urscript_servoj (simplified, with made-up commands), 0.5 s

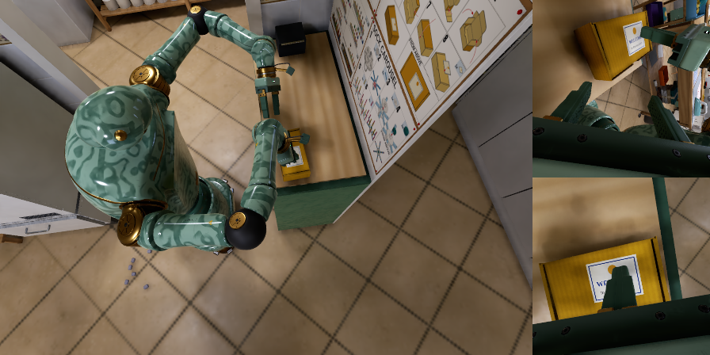R joints 124 16 -108 101 -122 85 59, 559 -28 87, 41 1 -91, 4 -100 1, 0. L joints 107 60 -92 107 -65 65 -11, 499 140 126, -1 -78 -63, -46 -55 69, 80. Torso joints 225. Base. Camera 469 -402 911, -2 35 -93, 99 -12 -7
right: servoj([2.1562, 0.2806, -1.8769, 1.7549, -2.1294, 1.4878, 1.0291])
right: rq_move(255)
left: servoj([1.8706, 1.0397, -1.6128, 1.8737, -1.1392, 1.1323, -0.1858])
left: rq_move(69)
set_torso([0.225])
set_base([0.000, 0.000, 0.0000])

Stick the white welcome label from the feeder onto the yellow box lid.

right: servoj([2.1442, 0.2627, -1.8778, 1.7464, -2.1386, 1.4845, 1.0436])
left: servoj([2.1027, 1.2333, -1.6445, 2.1346, -1.5662, 1.4216, -0.6812])
set_base([0.000, 0.000, -0.0002])
